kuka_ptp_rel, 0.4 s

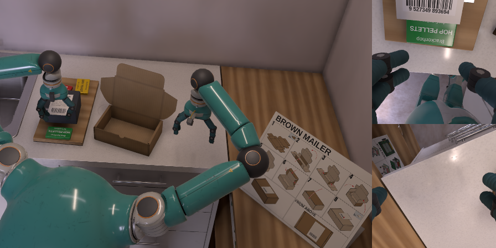R joints 133 79 -74 103 116 -106 -33, 461 -231 1071, -1 0 -100, -1 100 0, 107, tips 0 -63 146, 12 61 146, -12 61 147. L joints 127 91 -65 125 -58 102 -1, 370 244 1042, 0 -1 -100, 37 -93 1, 55, tips 0 37 145, 12 -35 146, -12 -36 147. Torso joints 381. Base. Camera -692 -497 2246, 70 18 -69, 34 -94 9

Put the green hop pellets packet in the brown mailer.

R: PTP_REL {A1 0.06, A2 -0.45, A3 -0.07, A4 -0.28, A5 -0.07, A6 -0.05, A7 0.15}
R: GRIP(107.0)
L: PTP_REL {A1 -0.25, A2 0.31, A3 -0.07, A4 -0.15, A5 -0.14, A6 -0.09, A7 -0.53}
L: GRIP(55.3)
SET_base({forward 5.0, left 7.0, turn_left 0.00})
